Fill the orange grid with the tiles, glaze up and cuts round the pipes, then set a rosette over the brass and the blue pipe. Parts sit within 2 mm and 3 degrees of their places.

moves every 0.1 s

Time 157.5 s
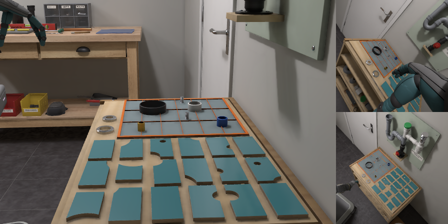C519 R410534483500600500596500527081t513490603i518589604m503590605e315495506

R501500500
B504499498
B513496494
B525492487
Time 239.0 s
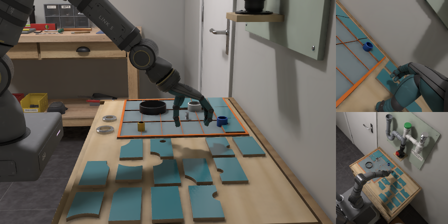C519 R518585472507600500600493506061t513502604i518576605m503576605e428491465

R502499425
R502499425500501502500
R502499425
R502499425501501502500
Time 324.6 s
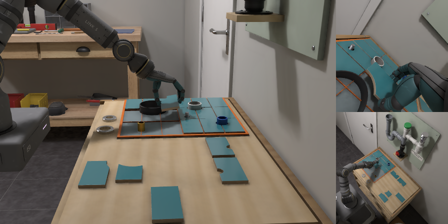C519 R503588530517598505598483505051t512508604i518571605m503572605e406501511

R500514500
R501517500
R501518501
R502515500
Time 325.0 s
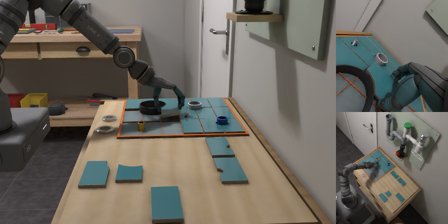C519 R503593530517598505598483505051t512508604i518571605m503572605e408503512

R501511500
R500508499
R500504498
R500502496499500500500
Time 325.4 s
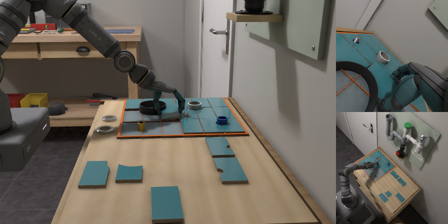C519 R503595530517598506598483505051t513508604i518571605m503572605e410504512

R500503497497500500500
R500503498495500501500
R498503500
R497503500497500502500t499513499i500491500m500495500
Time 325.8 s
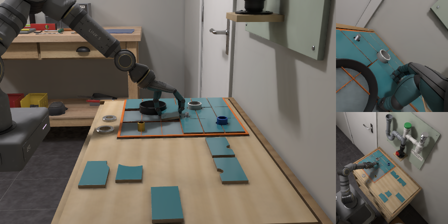C519 R503596530516599501599484505051t514508604i518572605m503572605e409506515

R497503500t500504500i500497500m500498500
Rt501499500i500501500m500501500
R499501499t501498500i500501500
Rt501498500i500501500m500501500
Rt500497500i500502500m500502500
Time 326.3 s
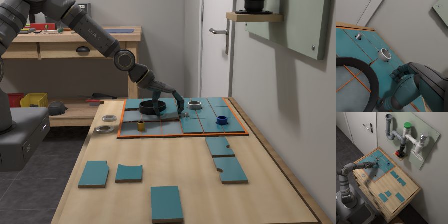C519 R502596530515599501599485505054t514507604i518574605m503574605e408506515

Rt500495500i500503500m500503500
Rt500494500
Rt500494500i500501500m500501500
Rt500494500
Rt500494500m500499500
Rt500494500
hold
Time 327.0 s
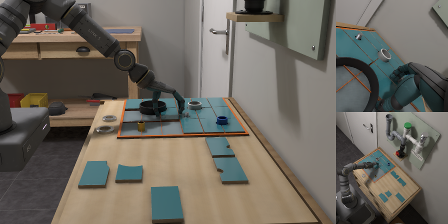C519 R502596530515599501599485505061t514503605i518577605m503576605e408506515

Rt500495499
hold
hold
R500489500500500500500t499498500i500499500
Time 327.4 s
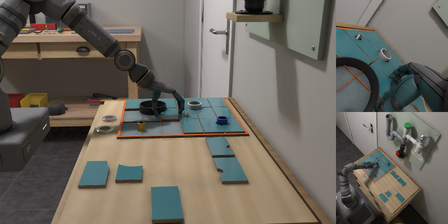C519 R502596530515599501599485505063t514501604i518577605m503576605e408506515

R500477498t498499500
R500468487500500500500t499501500
R500469471500500501500t499503500
R500478452500500502500t500503500
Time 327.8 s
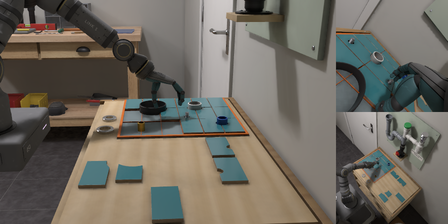C519 R502587525514599500599486505062t513501604i518576605m503576605e405502512

R500487438
R500494429500500503500
R500497426
R499499428500500502500
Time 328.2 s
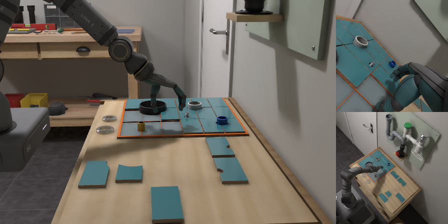C519 R502585502512599500599488506060t513503604i518576605m503576605e410493494

R499499430500500502500
R500499432500500502500
R500499432500500502500
R500499432500500502500
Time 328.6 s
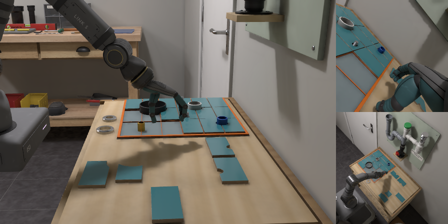C519 R502585481509600500599491506060t513503604i518576605m503576605e413490475

R500499429500500502500
R500498427500500502500
R499499425501500502500
R499498424501500502500
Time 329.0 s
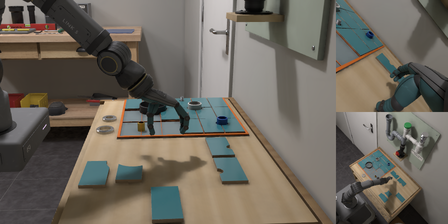C519 R502585457507600500600493507060t513503604i518576605m503576605e412491457

R499499424
R500499424500500502500
R499500425500500502500
R499501425500500502500
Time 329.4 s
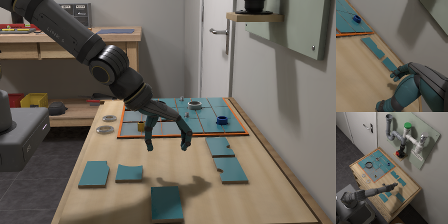C519 R502585432505600500600495507060t513503604i518576605m503576605e409496441

R499503425500500502500
R499509429500501502500
R499516436500500502500
R499520449499500502500
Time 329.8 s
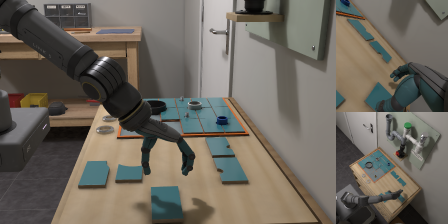C519 R502588410502600501600498507060t513503604i518576605m503576605e409505430

R500520462
R500515475499500501500
hold
R500503495
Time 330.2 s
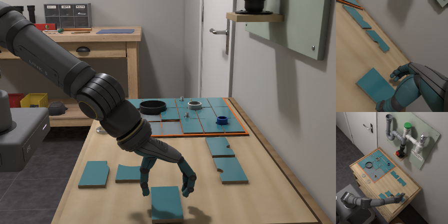C519 R502593401501600500600499507060t513503604i518576605m503576605e411511425

hold
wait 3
R500500502
hold
R501500502
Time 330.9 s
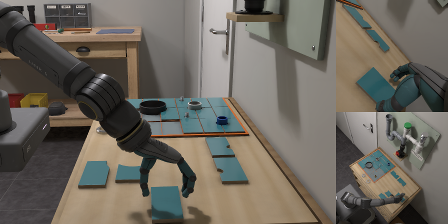C519 R502593401501600500600499507060t513503604i518576605m503576605e411511425

R501499501
hold
hold
R500506500
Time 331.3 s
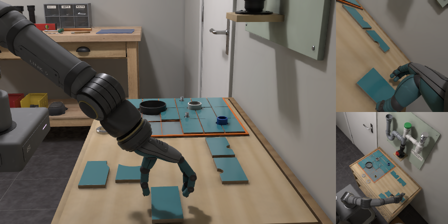C519 R502593402501600500600499507060t513503604i518576605m503576605e411511425

R501513499
R501517499
R501515500t500505500i500497500m500497500
R500510500500501500500t500507500i500495500m500495500
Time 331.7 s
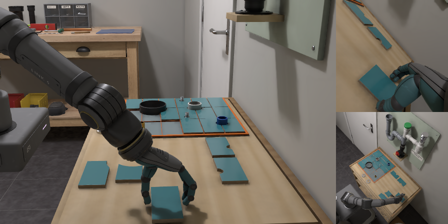C519 R502597401501600500600499507056t513505604i518574605m503574605e412514423

Ri500495500m500495500
R500502500t500500501i500495500m500495500
Rt500507500i500497500m500499500
Rt501514499i500493500m500497499
Rt501520498i500490500m500496499
Rm500495499
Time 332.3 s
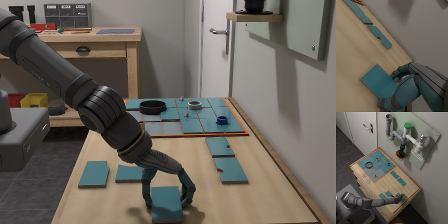C519 R502598401501600500600499506051t513508604i518571606m503572605e413514423

Ri499489499m500494499
R501497501
R501490501
R501477507
R501463519
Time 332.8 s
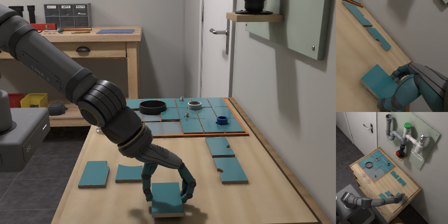C519 R502594402501600500600499506051t513508604i517571605m503572605e412513424

R501461536500500498500
R502470553
R502483565499500497500
R502493571499500497500
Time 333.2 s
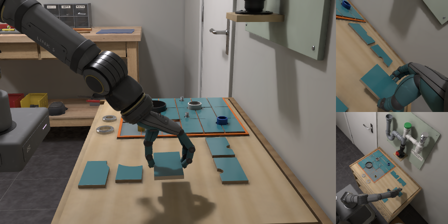C519 R503585419504600499600496506051t513508604i517571605m503572605e410502433

R502497572499500497500
R502499572500500497500
R502499572500500497500
R502500571500500497500
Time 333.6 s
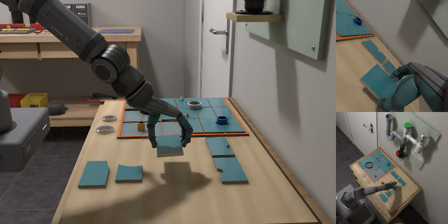C519 R503585443507600499600493506051t513508604i517571605m503572605e410495444

R502500572500500497500
R503500571500500497500
R503500571499500497500
R502499570499500497500
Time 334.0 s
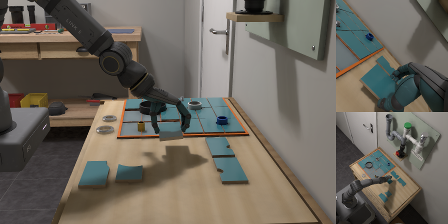C519 R504585466511599498599489506051t513508604i517571605m503572605e413491460

R502499570499499497500
R502499570500499497500
R502501567499499496500
R502503562499500496500
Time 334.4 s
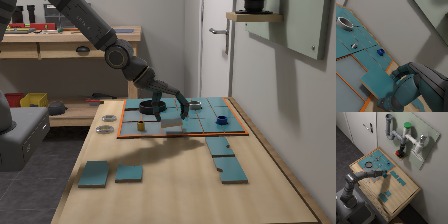C519 R504585489514599498599486506051t513508604i517571605m503572605e414490479

R502504553
R502504541499500497500e498509535
R501504528e498507523
R500502515
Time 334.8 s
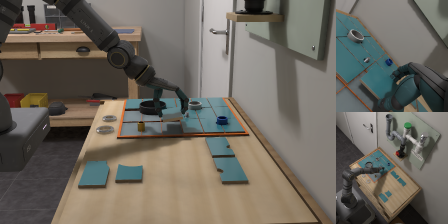C519 R505587502517598497598483506051t513508604i517571605m503572605e412493492

hold
hold
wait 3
R500500499
R500500498
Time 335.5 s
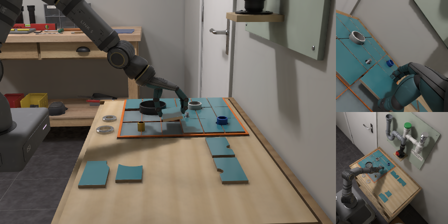C519 R505587503517598497598483506051t513508604i517571605m503572605e412494494

hold
hold
hold
R500511499501499500500
R500520499502499499500
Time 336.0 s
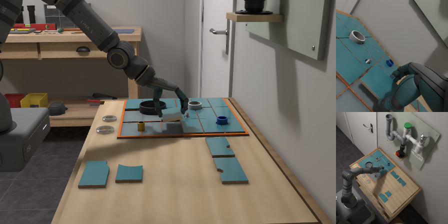C519 R505588503517598497598483507051t513508604i517571605m503572605e413494493

R501524498
R501518499
R501512500501499500500
R500508500
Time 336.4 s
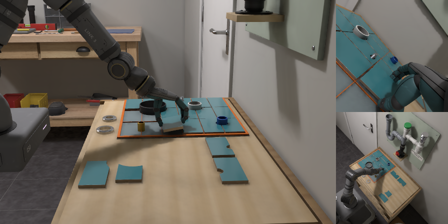C519 R505595502518598498598482507051t513508604i517571605m503572605e418496489

R500504501t500518498i501489499m500494500
R500501502
R500503502503500501500
R500503500505500501500
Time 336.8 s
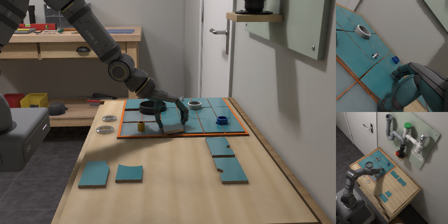C519 R505596503518598499598482507051t511508604i518571605m503572605e419496489

R499503498505500502500
R497503498503500503500t502514499i499492500m500495500
Rt500504500i500497500m500498500
Rt499499500i501500500m500501500
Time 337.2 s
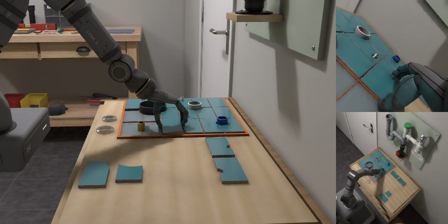C519 R504596503515599503599485506052t511508604i518572605m503573606e420496486

Rt499498500i501501500m500501500
Rt499497500i500501500m500501500
Rt499497500i500501500m500502500
Rt499495500i500502500m500503500
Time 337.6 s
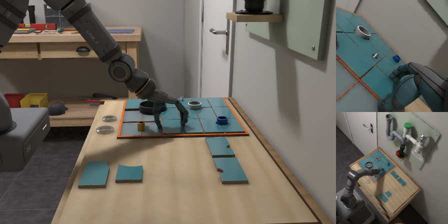C519 R504596503515599504599485506055t511507604i519574605m503575606e420496486

Rt499494500m500501500
Rt499494500
Rt499494500
Rt499495499
Rt500495499
hold
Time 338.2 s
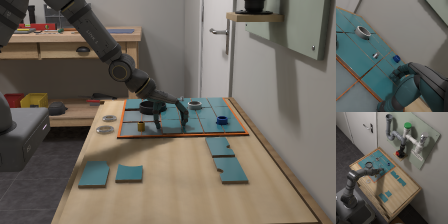C519 R504596503515599504599485506060t510503604i519576605m503576606e420496486

hold
R499489499
R500477498
R505469489499500500500t500499500
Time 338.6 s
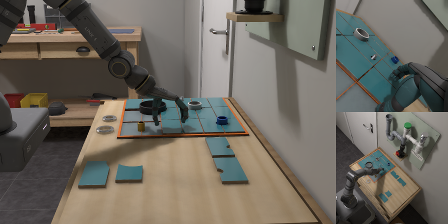C519 R504592502515599503599485507063t510500604i519576605m503576606e418495486

R511470478499500501500t501502501i499500500
R520478463499500502500t502503501
R526486451500501503500
R530493443500500503500
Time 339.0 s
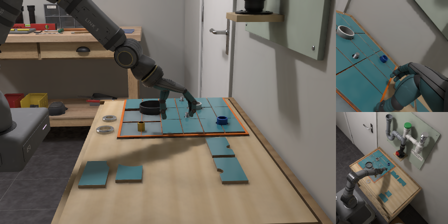C519 R510585491512599502599488506061t512502605i518576605m503576606e417493481

R531497441500500504500t501501500
R531499440499500503500
R531499441499500503500
R531500441499501503500
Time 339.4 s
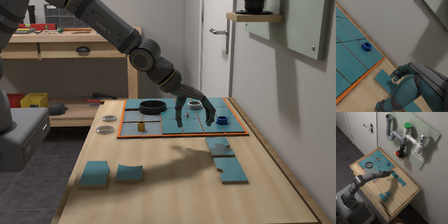C519 R521585472508600501599492507060t512503605i518576605m503576606e424497469

R531500441500501503500
R530503441500500503500
R530507442499500503500
R527514446499500503500
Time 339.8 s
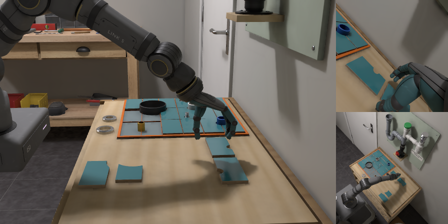C519 R531586452504600501600496506060t512503605i518576605m503576606e432505460

R524519453499500503500
R519519463
R514516474499501501500
R508509485
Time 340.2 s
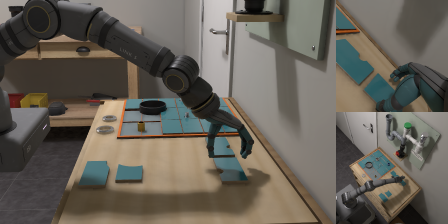C519 R537592441501600500600499506060t512503605i518576605m503576606e439517454

hold
R501501498500500500500
hold
hold
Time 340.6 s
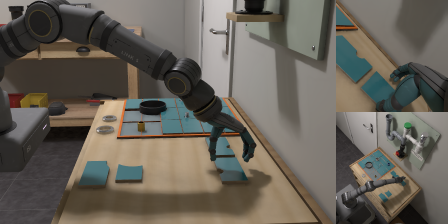C519 R538593440501600500600499506060t512503605i518576605m503576606e440519453

hold
hold
hold
R500499501
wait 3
R499506500
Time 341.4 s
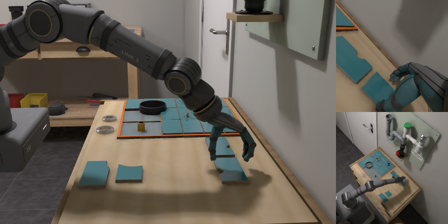C519 R538593440501600500600499506060t512503605i518576605m503576606e440519454

R499512499
R499516499
R500514499t500502500i500497500m501498500
R500510499t500504500i500495500m501495500
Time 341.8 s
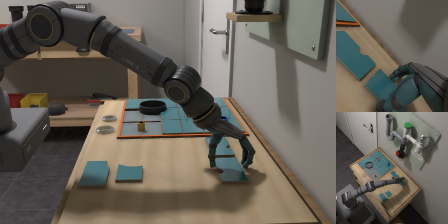C519 R537597440501600500600499506058t513504605i518574605m503575606e441520453

Rt500504500i500495500
Rt500504500i500495500m500495500
R500501500t500499500i500499500m500495500
Rt500502500i500498500m500499499
Rt500509500i500495500m500498499
Rt501517499i500491499m500497499
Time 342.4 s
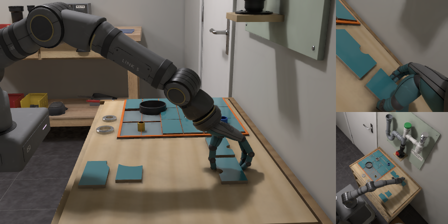C519 R537598440501600500600499506053t512505605i518570605m504571605e441521453

Rt501519498i500490499m500495499
R500497500t501519498i499489499m500494499
R501489500
R497478505
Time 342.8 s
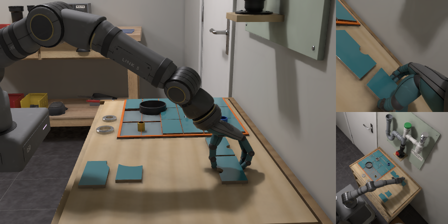C519 R538597440501600500600499506051t512507604i517570605m504571605e441521453

R490465513
R481463526501500498500
R472469539501500497500
R466481548501500497500
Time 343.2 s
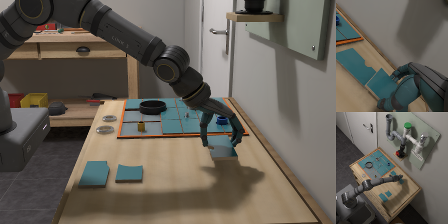C519 R531586448504600501600496506051t512507604i517570605m504571605e435510456

R462491552501500497500
R462496552501500497500
R462499553502500497500
R462500552502500497500
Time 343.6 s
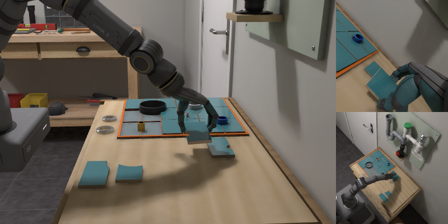C519 R519584466508600502600492505051t513507604i517570605m504571605e425498463

R462500553501499497500
R462500552501499497500
R462499552501500497500
R462500552502500497500
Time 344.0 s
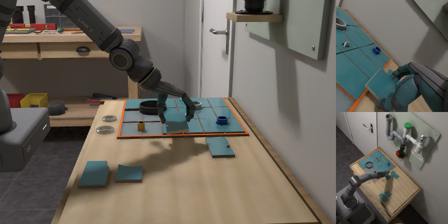C519 R506585483512599503599488506051t513507604i517570605m504571605e416491470

R462500552501500497500
R464501549501500497500
R468502545501500497500e480493519
R474503536501500497500e486496511
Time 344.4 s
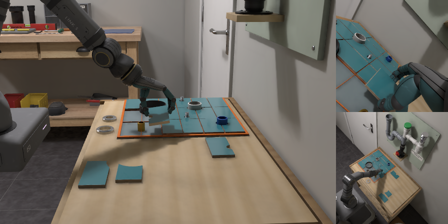C519 R494585499516599505599484505051t513507604i517570605m504571605e408488479

R480503527501500498500
R487502518
hold
hold
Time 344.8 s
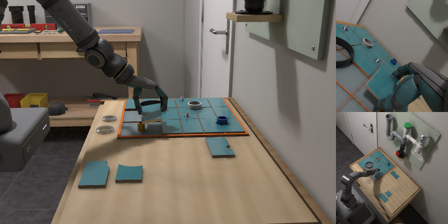C519 R490586505517598505598483505051t513507604i517570605m504571605e405487481

hold
hold
R500505500498500500500
R500511501497500500500
R499518501497500500500
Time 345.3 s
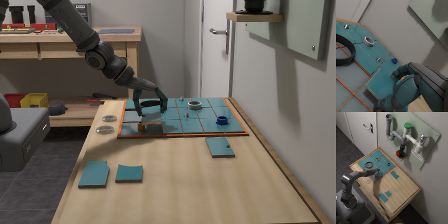C519 R490588505517598503598483505051t513507604i517570605m504571605e406488482

R500520501
R500519501
R502516501
R501512501
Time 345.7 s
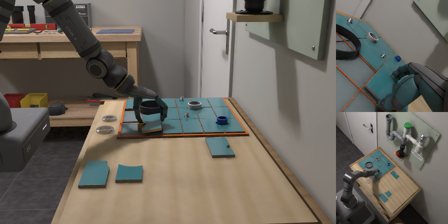C519 R490594506517599502598483506051t513507604i517570605m504571605e411490484

R501508499
R501504497
R501501496499500499500
R500502497497500500500
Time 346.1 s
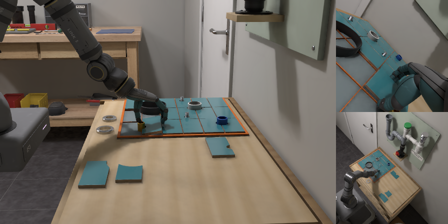C519 R490595505517598502598483506051t513507604i517570605m504571605e413491484

R499503499495500500500
R498503500496500502500
R497503501497500502500t499513499i500491500m500495500
R498502500499500502500t500504500i500497500m500498500
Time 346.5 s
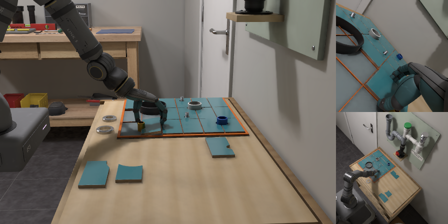C519 R490596505516599498599484506051t513507604i517571605m504571605e412491486

Rt500499500i500501500m500501500
Rt501498500
Rt501497500i500501500m500501500
Rt501496500i500501500m500502500
